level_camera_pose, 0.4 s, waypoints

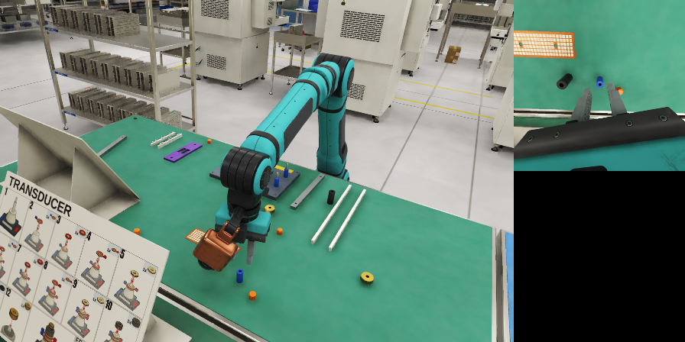R -2 585 616, 0 100 0, 97 0 -25, 29. Camera 1460, 3 50 86, 100 -6 0
R499646404500600500597500475029

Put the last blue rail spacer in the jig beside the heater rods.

R499658403499600500597500475029
